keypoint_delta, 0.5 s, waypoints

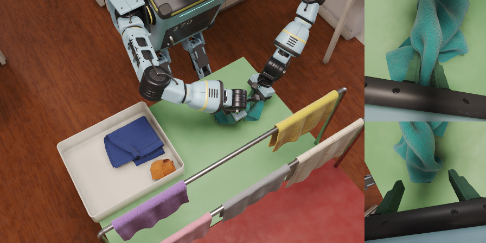R 137 1480 867, -3 94 33, 49 30 -82, 81. L 225 1533 939, -40 88 -25, -51 1 86, 17. Base. Camera 2372, -4 87 49, 100 4 0

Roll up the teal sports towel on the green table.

R474476510489525478514498437 L495492491551521526546521533 B500500500
